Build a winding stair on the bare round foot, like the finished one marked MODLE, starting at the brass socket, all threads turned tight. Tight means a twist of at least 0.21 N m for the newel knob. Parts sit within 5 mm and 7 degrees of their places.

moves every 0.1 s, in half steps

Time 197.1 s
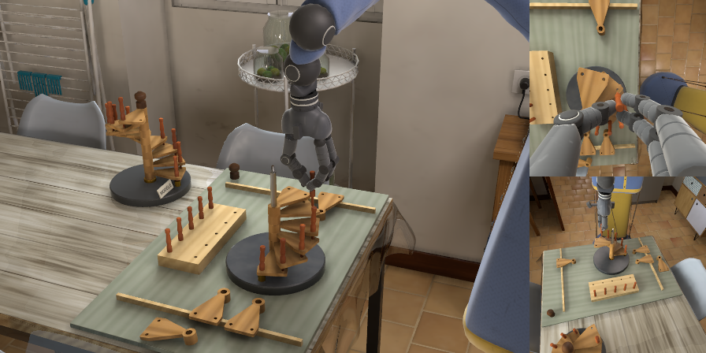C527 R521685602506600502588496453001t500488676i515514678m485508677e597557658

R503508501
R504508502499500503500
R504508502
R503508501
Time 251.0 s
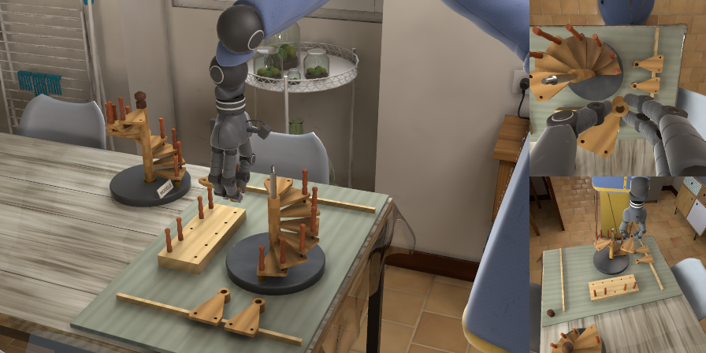C527 R482679588500600498451498413015t500481676i515519677m485518677e569561641

R544430581506524501500e570464539
R537440572504518499500e563448517
R527454554503510498500e549444500
R518464534502504499500e532462497
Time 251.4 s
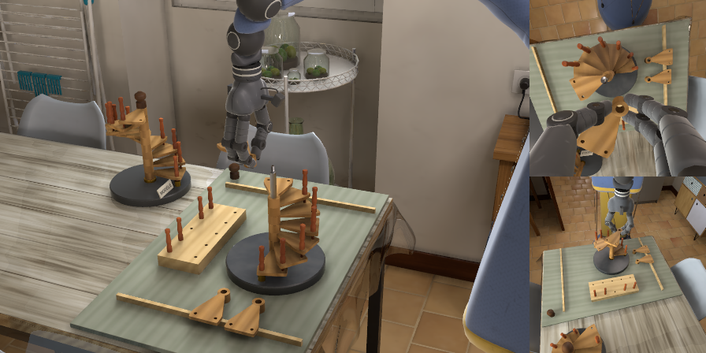C527 R489669601500600499442499418015t500481676i515519677m485518677e584550646

R511478519
R506488513
R503492505
hold
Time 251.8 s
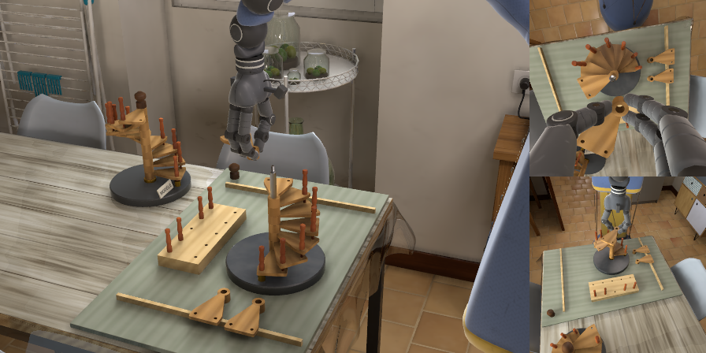C527 R490666605500600499442500419015t500481676i515519677m485518677e587548646

hold
R501498497
hold
hold
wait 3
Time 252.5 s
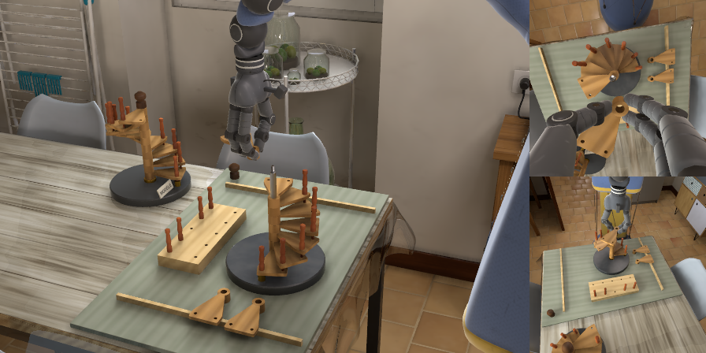C527 R490666605500600500442500419015t500481676i515519677m485518677e587548646

R500496493
hold
hold
R501498497
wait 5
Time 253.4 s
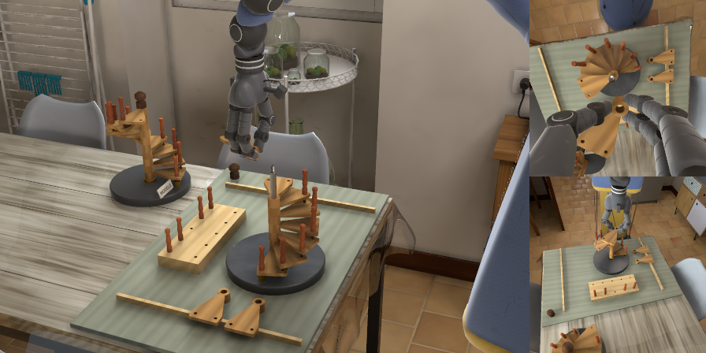C527 R490666604500600500442500419015t500481676i515519677m485518677e587548646

R514498495501502502500
R529498492501506502500
R546500490501508504500
R554502487499508506500
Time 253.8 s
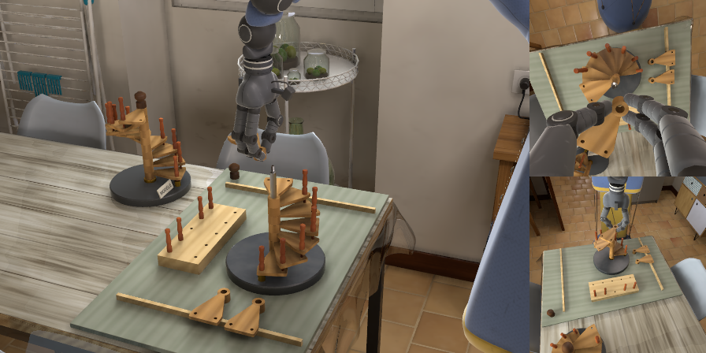C527 R496666603498600500439499421015t500481676i515519677m485518677e591548649

R542512491499506503500
R522524492501504502500e507514514
R504530495500502500500e496516508
R499526496e493516507
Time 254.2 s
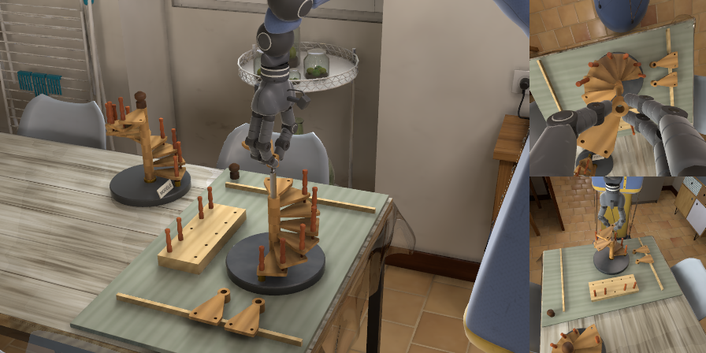C527 R501670602496600500437498423015t500481676i515519677m485518677e594550653

R501518497
R503512498
R503510498
R501508497
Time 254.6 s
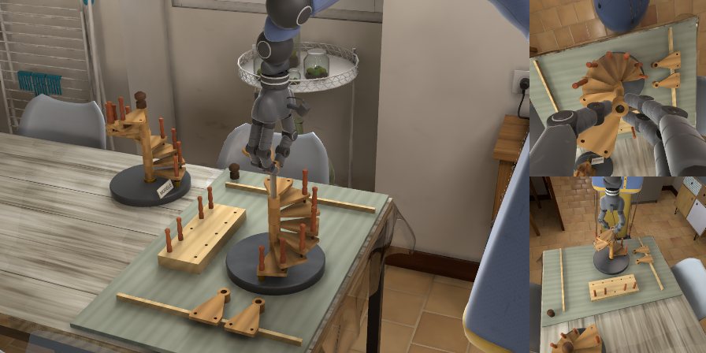C527 R501674602497600500436498423015t500481676i515519677m485518677e594552654

hold
hold
hold
R501506497503500501500
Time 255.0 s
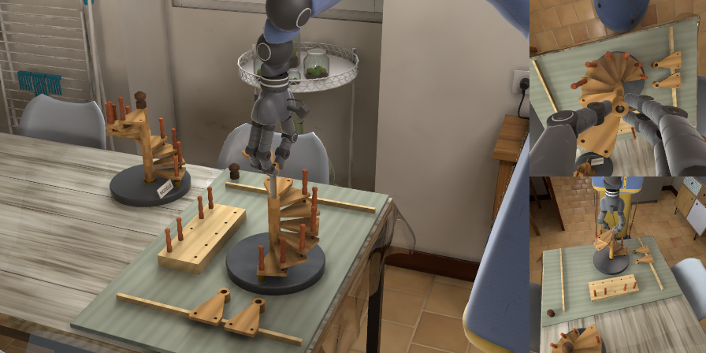C527 R501675602497600500437498423015t500481676i515519677m485518677e593553654

R499518496
R499532496504500499500
R501540497
R501546497e483526504
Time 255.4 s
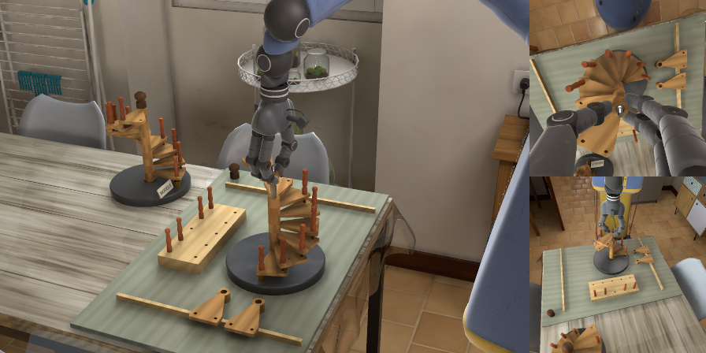C527 R501680602497600502437499423015t500481676i515519677m485518677e590556654

R502546496e485528506
R502536496e490524507
R501520497
hold
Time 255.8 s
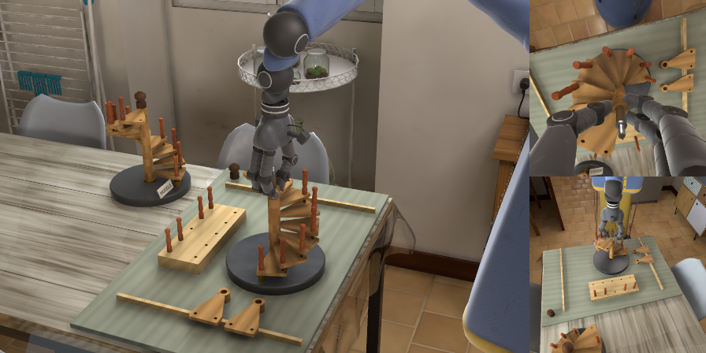C527 R501689602497600502436500423015t500481676i515519677m485518677e588560654

hold
hold
R501498497
hold
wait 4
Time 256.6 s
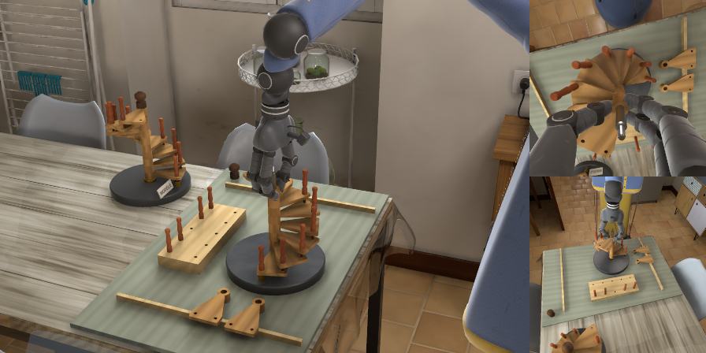C527 R501690602497600502437499423015t500481676i515519677m485518677e588560654

Rt500505498i500496499m500496499
Rt500501500i500499500m500499500
Rt500498500i500502500m500501500
Rt500497500i500503500m500503500
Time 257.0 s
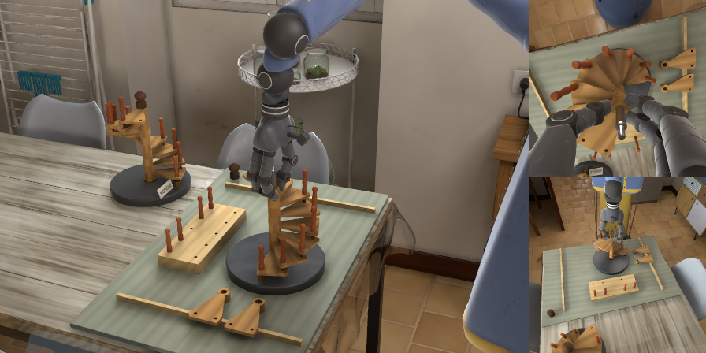C527 R501689602497600502437499423018t500479676i515520677m485519677e588560654

Rt500497500i500504500m500504500
Rt500495500i500505500m500506500
Rt500495500i500505500
Ri500503500
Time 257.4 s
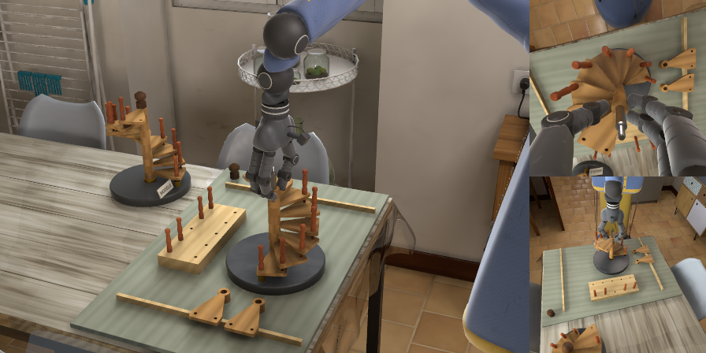C527 R501690602497600502437500423028t500475676i515525677m485524677e588560654

Ri500501501m500502501
hold
R501490497t500499501
R501476497
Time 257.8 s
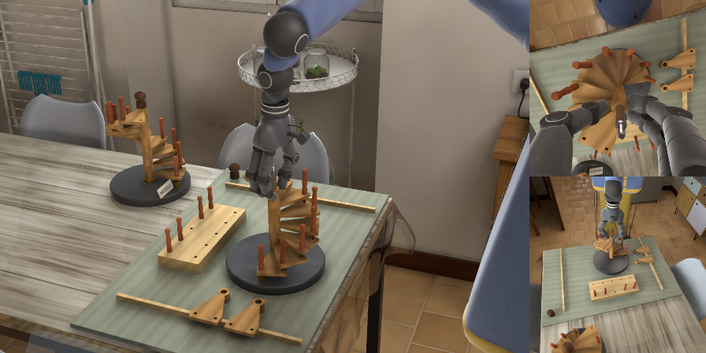C527 R501689602497600502437500423031t500473676i515526678m485527678e588560654

R499464496
R498458497
R486462500
R462472504499502498500e484490484
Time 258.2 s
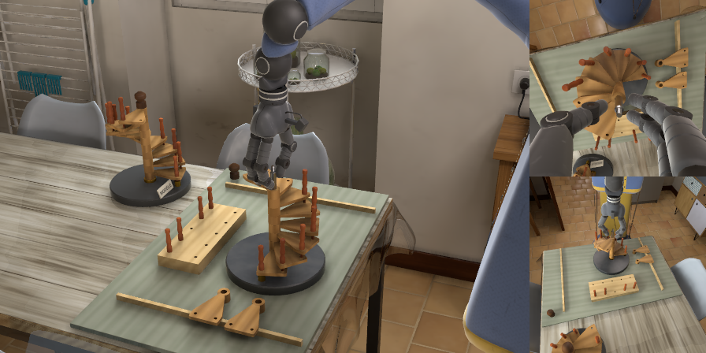C527 R499681602496600502437499423032t500472677i515526678m485527678e589556653

R430486512499506498500e460500474
R400494520499512498500e437514465
R383508527500516500500e424528460
R376524532500518500500e416540456
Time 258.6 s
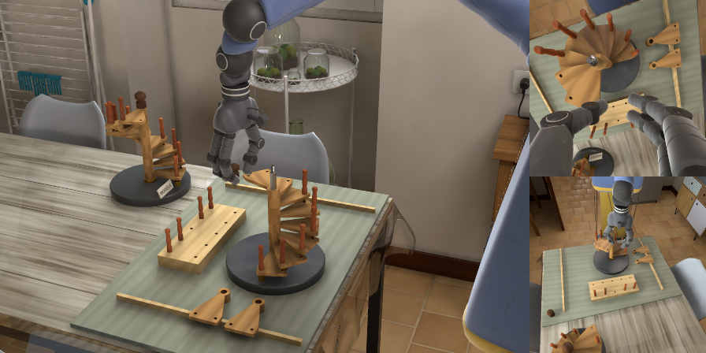C527 R478682608498600501430500429032t500472677i515526678m485527678e578558646

R378540535500520500500
R385554538500522500500
R395568538501522502500
R404582537501522502500e419584456
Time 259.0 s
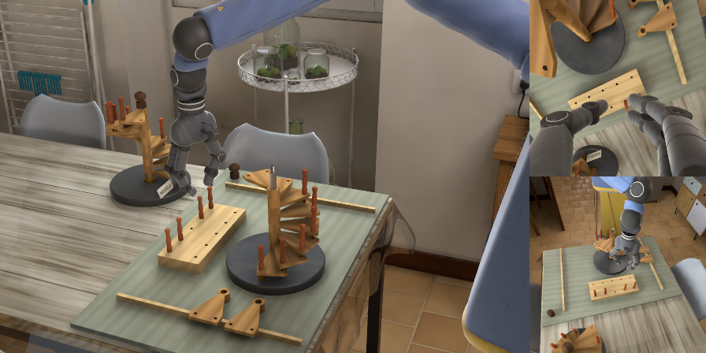C527 R455694616500600500420500440032t500472677i515526678m485527678e560571637

R419586534501518502500e429580457
R439576527501512502500
R460560520502508503500
R477542513
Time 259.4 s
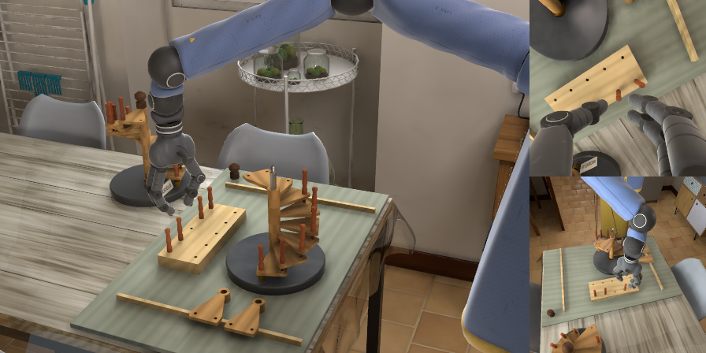C527 R443709622501600499415500447032t500472677i515526678m485527678e547585630

R488526508
R495514503
R497508499
hold
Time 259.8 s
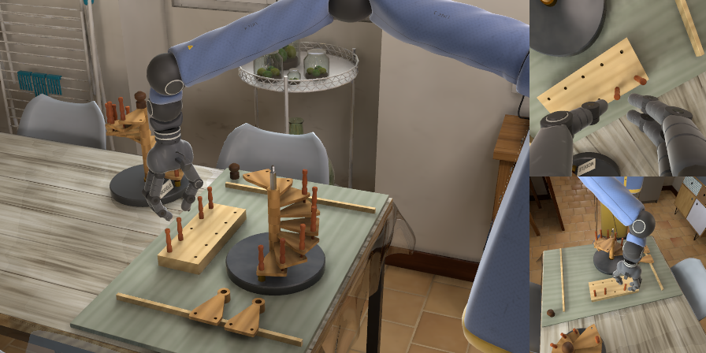C527 R441713623500600500415500447032t500472677i515526678m485527678e546588629

hold
hold
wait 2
R505510497t500506500i500495500m500494500
R507524495
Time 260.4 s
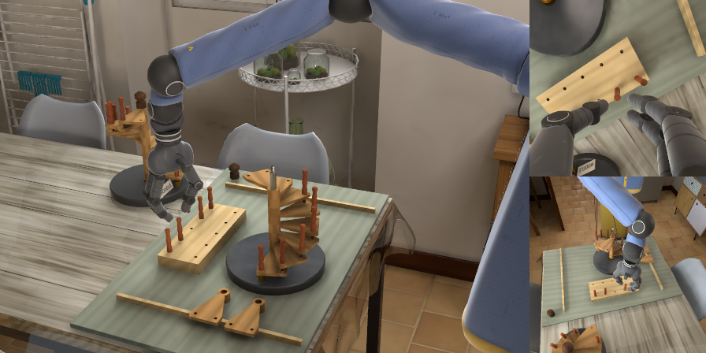C527 R442713623500600500415500447030t500473677i515525678m485526678e546589629

R505532497i500495500
R502528499t500504499i500496499m500497499
R501516497t500501500i500498500m500499500
R502504496
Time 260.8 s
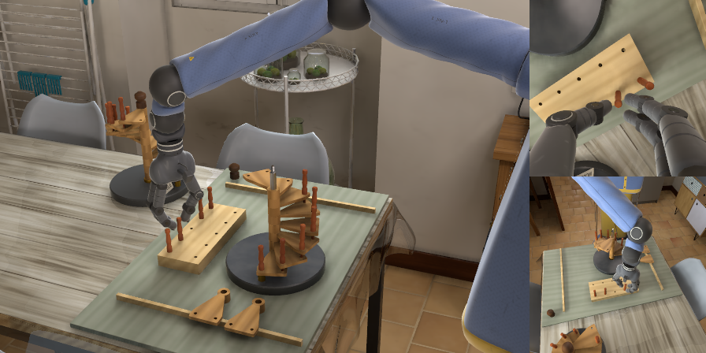C527 R442720623500600500415500447019t500479677i515520678m485520678e545593630

hold
hold
Rt500505500i500496500m500495500
Rt500506500i500495500
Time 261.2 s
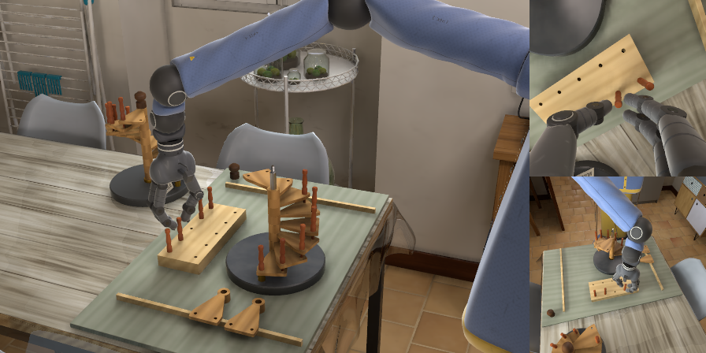C527 R442719623500600500415500447018t500479677i515519678m485520678e546593630

Rt500506500i500495500m500494500
R501498497t500506500i500495500m500494500
Rt500506500i500495500m500494500
Rt500501500i500499500m500494500
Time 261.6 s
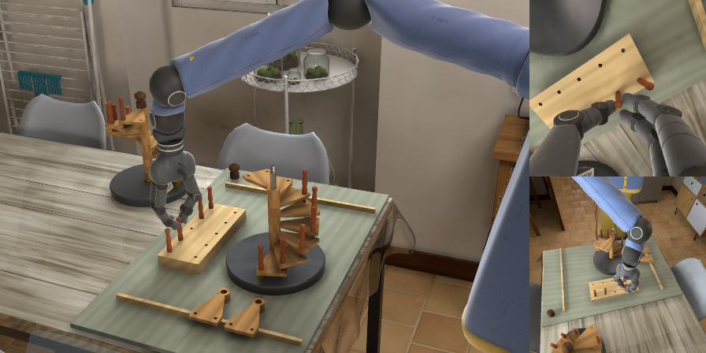C527 R442719623500600500415500447004t500487677i515514679m485512678e546593630

Rm500494499
Rt500504498i500496498m500498499
R501496497t500506497i500495498
R501484497t500506498m500500499
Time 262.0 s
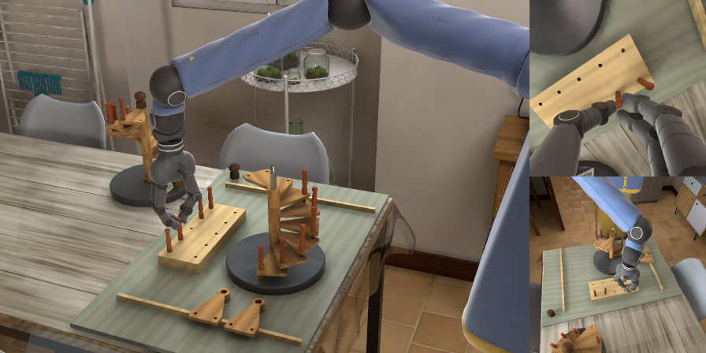C527 R442719623500600500415500447001t500488676i515514678m485508677e546593630

R501468497
R502450499e499474491
R508436502500498500500
R525416512500488500500
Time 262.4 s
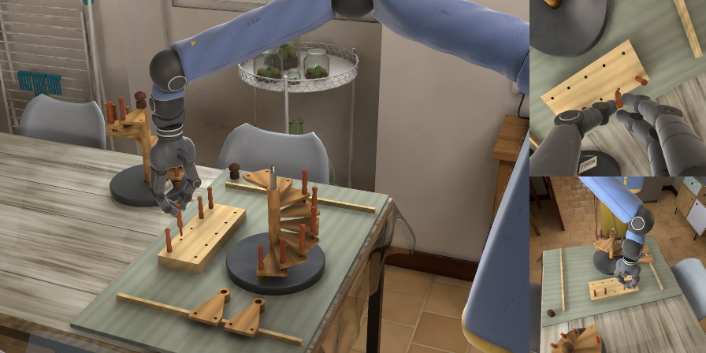C527 R443709624499600500416499446001t500488677i515515679m485508677e547586630

R546404522499476498500
R569394526501460497500e561412529
R585394522501446497500e572404531
R594396513501438497500e581404529
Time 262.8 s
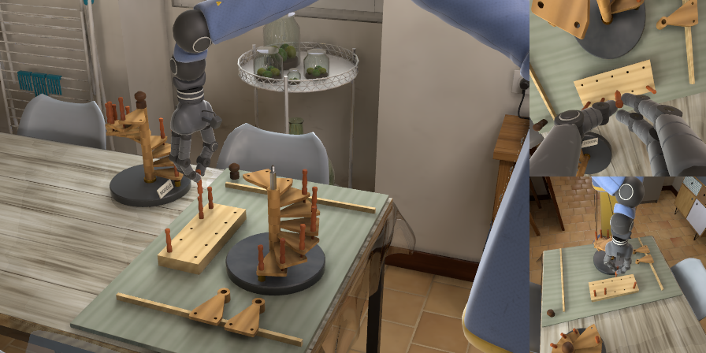C527 R458688629499600501437500423001t500488677i515515679m485508677e561568637

R601398509499434498500e590404528
R607406500499434498500e594408523
R612414493501436497500
R615424484501436497500
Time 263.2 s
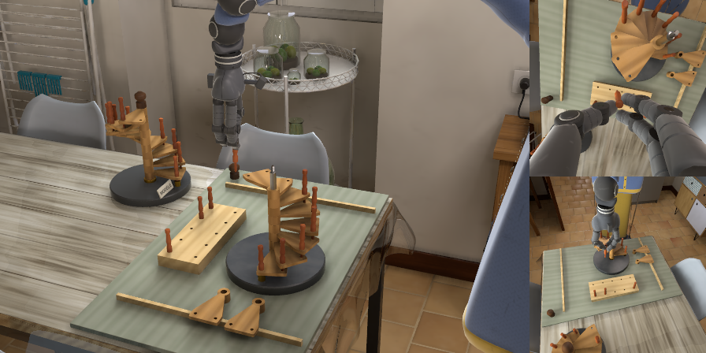C527 R480669628498600501479501402001t500488677i515515679m485508677e583548643

R618436477499436496500e596434516
R611462475499446496500e583450515
R596488473499458496500e565472516
R567516478498472497500e539496517
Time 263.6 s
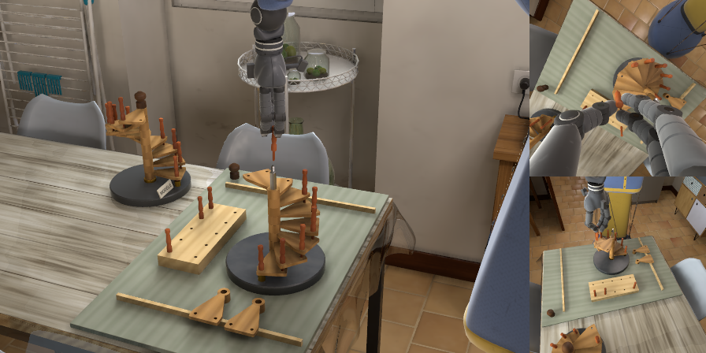C527 R500662624499600501512501401001t500488677i515515679m485508677e602536647

R542532483498484497500e516512516
R522536490499492498500e500522517
R512532492e493536525
R505520494499498498500e494538526
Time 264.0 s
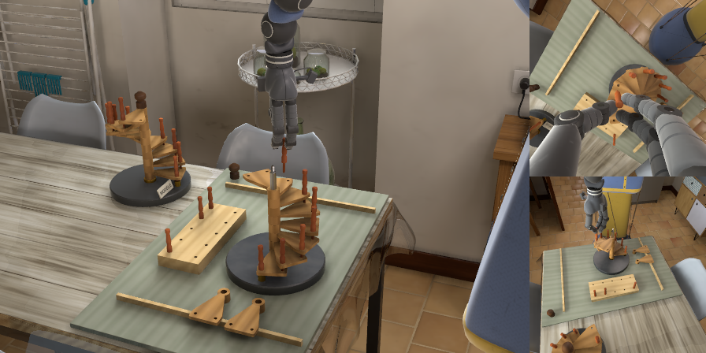C527 R506669622500600500520500402001t500488677i515515679m485508677e604539650

R504514495e494536523
Re497522514
R501500497
hold
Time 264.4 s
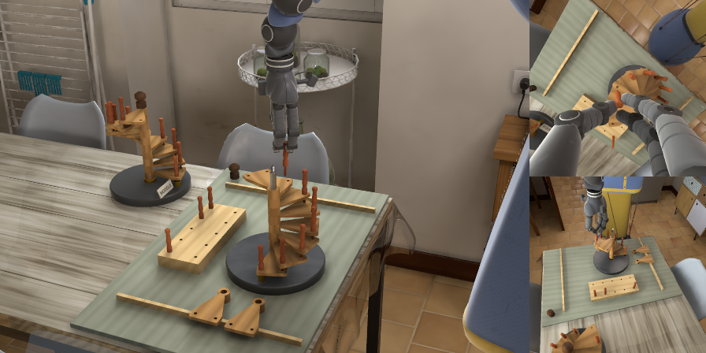C527 R507671622500600499520499402001t500488677i515515679m485508677e604544653

hold
hold
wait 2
R501500497
R503504501499500498500
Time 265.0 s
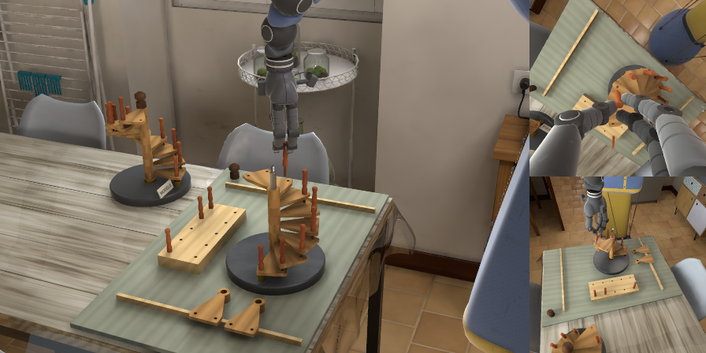C527 R507672622500600499520499402001t500488677i515515679m485508677e603544653

R506506501495500496500
R506506501495500496500
R504508499496500498500
R502510499496500498500
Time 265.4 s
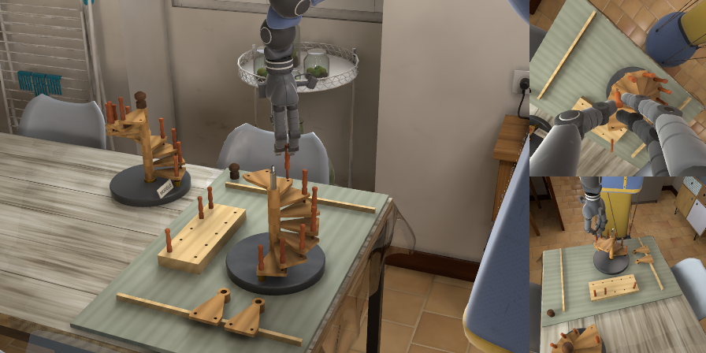C527 R507674622503600496520495402001t500488677i515515679m485508677e603546654

R502510499
R501510497
R499508498
R499508498
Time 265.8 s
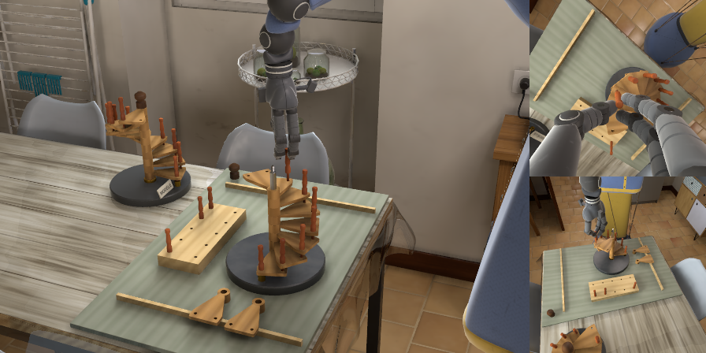C527 R507677623503600495520494402001t500488677i515515679m485508677e603548655

R499508498
R498508497
R496506498
hold
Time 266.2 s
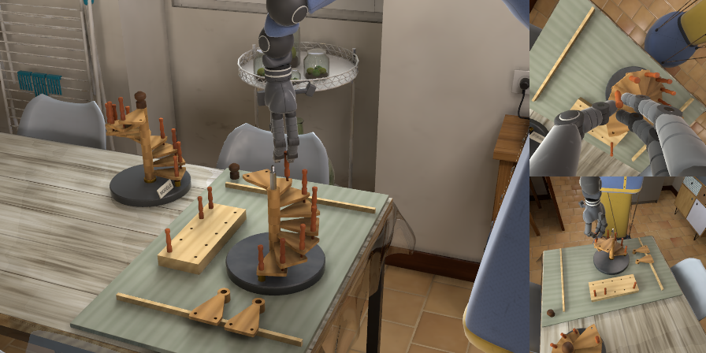C527 R507678623503600495520494402001t500488677i515515679m485508677e602549656

R501500497t500503499i500494498
hold
hold
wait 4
R502500496501500502500
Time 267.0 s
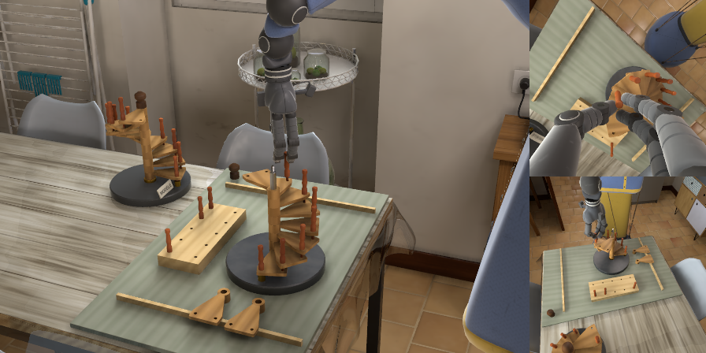C527 R507679623503600495520494402001t500488677i515515679m485508677e602549656

R504504495501500504500
R505506497502500506500
R503508498
R501508497
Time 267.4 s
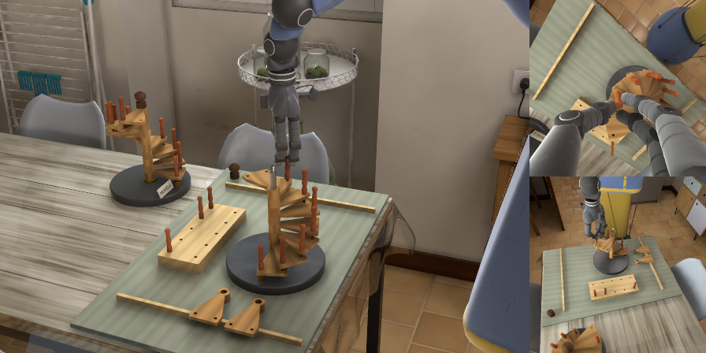C527 R507681623500600496520496402001t500488677i515515679m485508677e603550657

R495506496499500498500
R493502497
R496500498501500497500
hold
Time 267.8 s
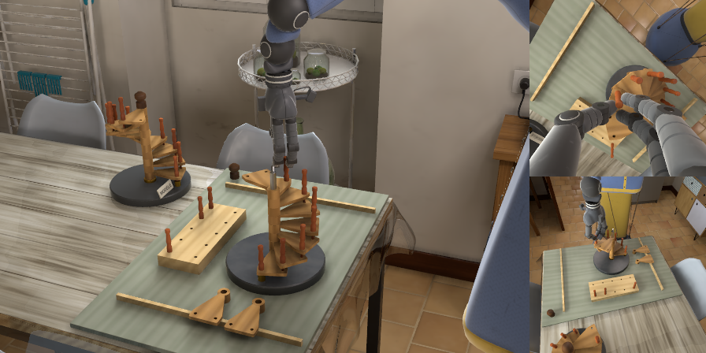C527 R506682623502600495520495402001t500488677i515515679m485508677e602551657

hold
R502498496500496500500t500502499i500496499
R502498496500492500500t500501500i500499500
R501498497500490500500t500499500i500501500m500501500
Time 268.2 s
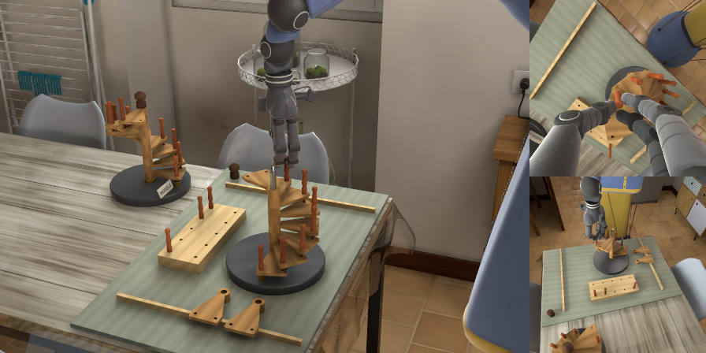C527 R507682623502600495523495403001t500488677i515515679m485508677e601551657

R501496497500492500500t500497500i500503500m500503500e497494495
R499484496500494500500t500496500i500504500m500505500
R499470496t500493500i500506500m500508501
R499458496t500486500i500513500m500516501
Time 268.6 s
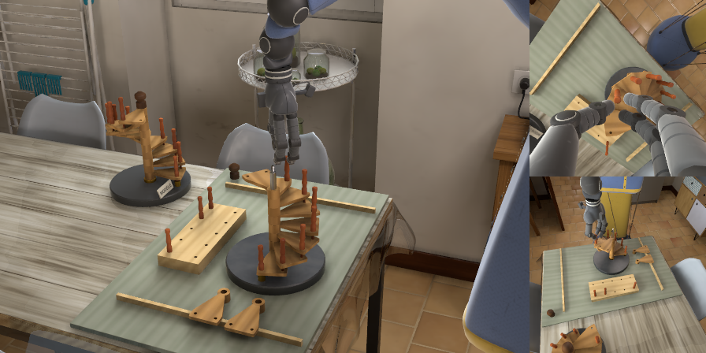C527 R507679622502600495527495404010t500483677i515519679m485512677e602548655

R494452495t500485500i500513499m500518501
R474460486i500508499
R450474476
R423494458e424504460
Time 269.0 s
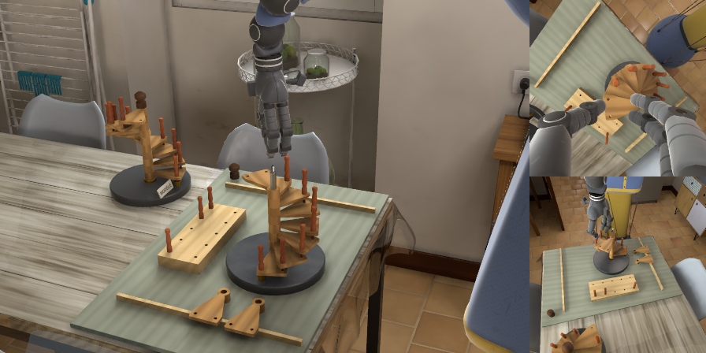C527 R499671620502600495527495404039t500469677i515530678m485530678e599545652

R404510445500498500500e404512449
R399524431501484502500
R407536421502468503500
R421548413502450503500e402524431
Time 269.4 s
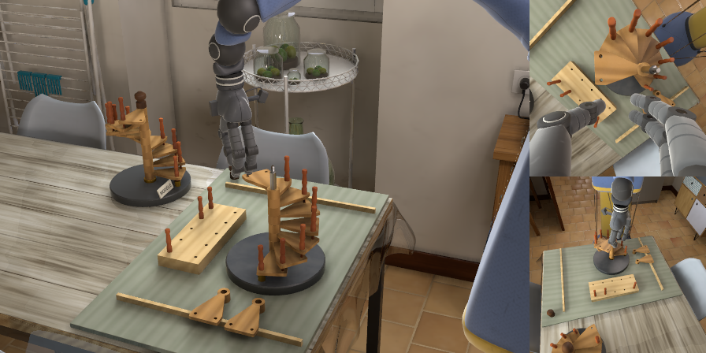C527 R479678606503600496542495409039t500468677i515530678m485530678e577548640

R435558406502438503500e407522428
R451570400502432503500e414526431
R466578402503432505500e425532440
R487588407501432504500e437536451
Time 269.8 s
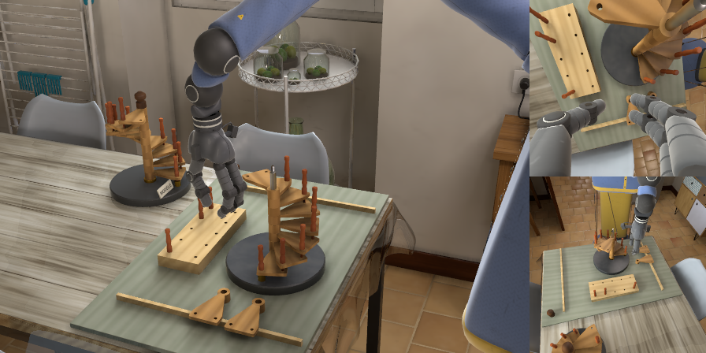C527 R469693586503600499579497439039t500468677i515530678m485530678e559553625

R500598412501430504500e443540456
R511606427501432504500e448544463
R515608441498438504500e455564485
R515600458498450504500e466576507
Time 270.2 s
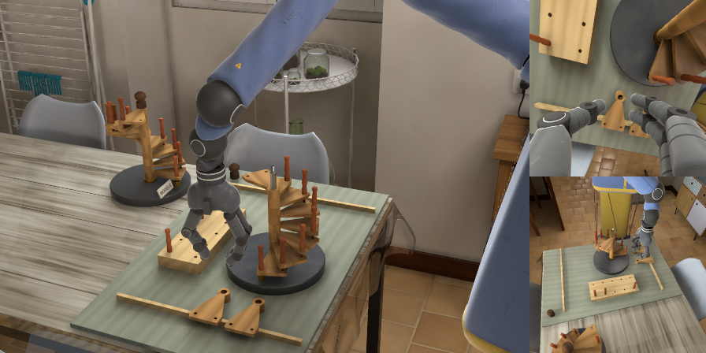C527 R470715572502600500598498481039t500468677i515530678m485530678e548562617

R512586475499468503500e472576512
R507558485499484503500e481548504
R504536492e487530499
R502520496501498502500e493518500
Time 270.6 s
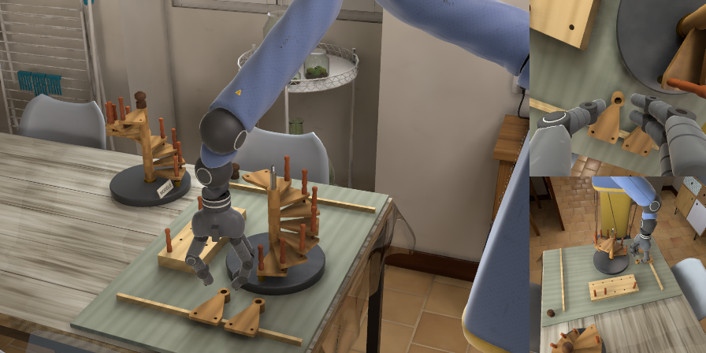C527 R471727570501600499600499492039t500468677i515530678m485530678e543572617

R502514496
hold
hold
hold
hold
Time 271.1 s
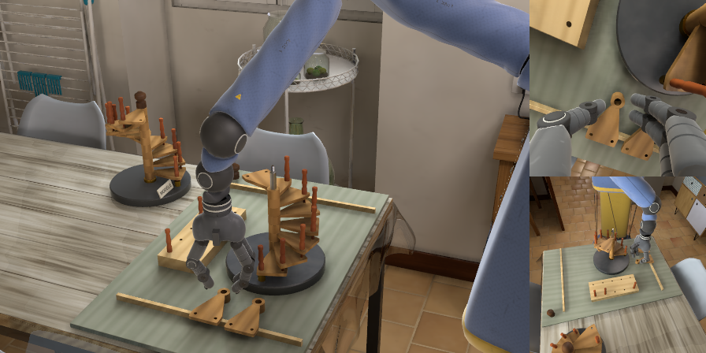C527 R472729569501600500600499493039t500468677i515530678m485530678e543573617

hold
R500498500
hold
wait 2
R499510496
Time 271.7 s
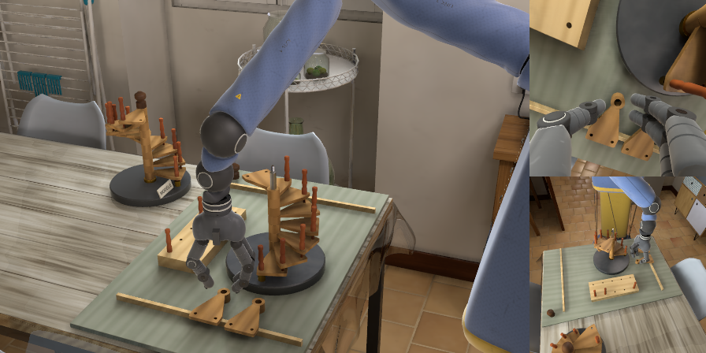C527 R471729570500600500600500493039t500468677i515530678m485530678e543573617

R498522497498500501500e494542516
R499528498e496550522
R502526499e498548521
R502518496e494536509
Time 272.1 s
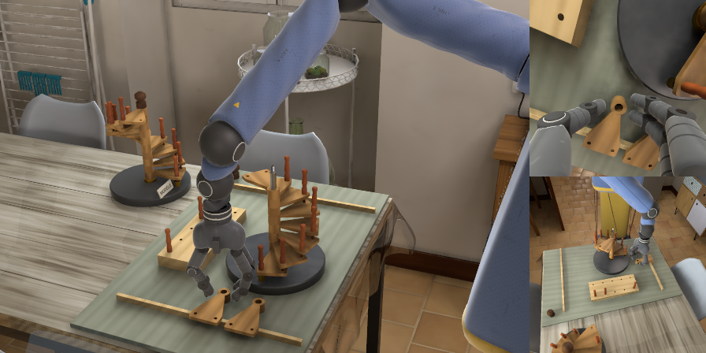C527 R471735570500600499600500493039t500468677i515530678m485530678e542581621

R502512496
hold
hold
hold
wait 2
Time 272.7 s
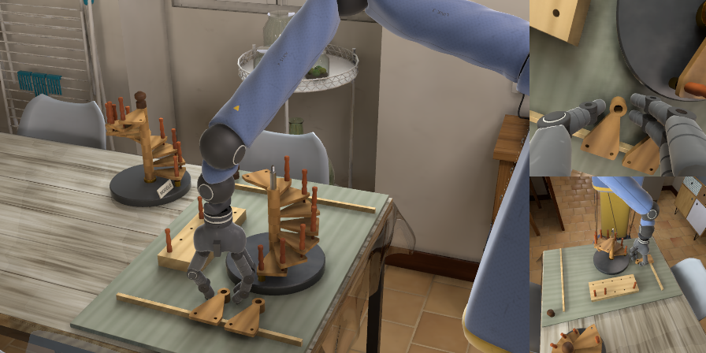C527 R471736570500600499600500493039t500468677i515530678m485530678e542583622

Rt500505500i500496500m500496500
Rt500513500i500488500m500488500
Rt500513500m500488500
Rt500506500i500488500m500488500
